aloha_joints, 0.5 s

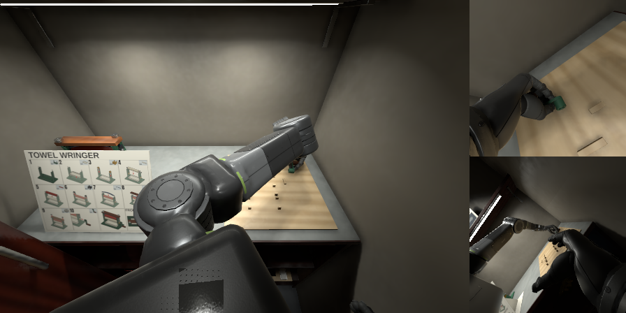R joints -31 12 -3 139 -86 58 -162, 199 -21 181, -28 96 6, 96 27 3, 96, tips 15 -12 123, 21 106 124, 4 106 125, -13 107 122, -28 104 102. L joints 89 12 126 49 -82 -75 -97, 543 438 27, -17 -9 -98, -83 55 10, 1, tips 15 -37 124, 24 -53 126, 5 -53 125, -10 -40 63, -21 -39 57. Torso joints 388. Base. Head 63 41. Camera 29 76 588, 34 67 -66, 89 -45 0
[1.562, 0.218, 2.202, 0.849, -1.435, -1.302, -1.695, 0.01, 0.015, -0.037, 0.124, 0.024, -0.053, 0.126, 0.005, -0.053, 0.125, -0.010, -0.040, 0.063, -0.021, -0.039, 0.057, -0.542, 0.218, -0.049, 2.423, -1.508, 1.004, -2.832, 1.00, 0.015, -0.012, 0.123, 0.021, 0.106, 0.124, 0.004, 0.106, 0.125, -0.013, 0.107, 0.122, -0.028, 0.104, 0.102, 0.388, 0.000, 0.000, 0.000, 1.100, 0.720]

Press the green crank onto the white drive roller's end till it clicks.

[1.658, 0.181, 2.143, 0.933, -1.456, -1.368, -1.687, 0.00, 0.018, -0.064, 0.112, 0.020, -0.039, 0.119, 0.005, -0.041, 0.118, -0.010, -0.040, 0.059, -0.021, -0.040, 0.053, -0.542, 0.217, -0.050, 2.423, -1.508, 1.004, -2.832, 1.00, 0.015, -0.012, 0.123, 0.021, 0.106, 0.124, 0.004, 0.106, 0.125, -0.013, 0.107, 0.122, -0.028, 0.104, 0.102, 0.388, 0.000, 0.000, 0.000, 1.099, 0.720]
